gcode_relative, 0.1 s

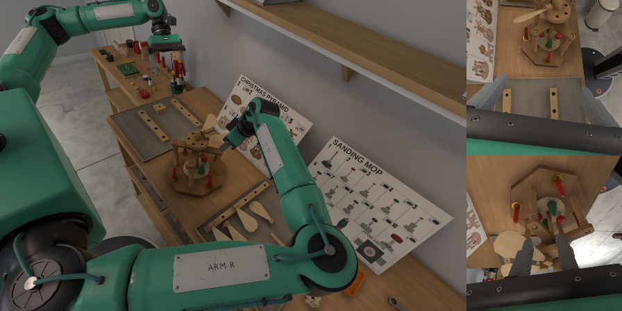R 563 -76 236, -15 42 -89, -95 -30 1, 34. L 579 284 329, -11 -61 -79, -99 17 1, 110. Base. Camera 181 -432 773, 52 42 -74, 74 -65 14

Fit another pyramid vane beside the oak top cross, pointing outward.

T1 G91 G1 X-1.5 Y-18.5 Z-13.3 A-3.2 B-0.8 C-2.2 S34.0
T2 G91 G1 X0.0 Y0.0 Z0.0 A0.0 B0.0 C0.0 S110.0
